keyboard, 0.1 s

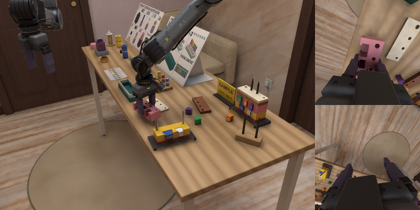R -439 371 924, 0 100 0, -85 0 53, 94. L -75 609 992, 0 100 0, 79 0 62, 50. Base. Camera 1481, -2 51 86, 100 5 0

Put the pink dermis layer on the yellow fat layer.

L> d9 r17 s13 q8 x12
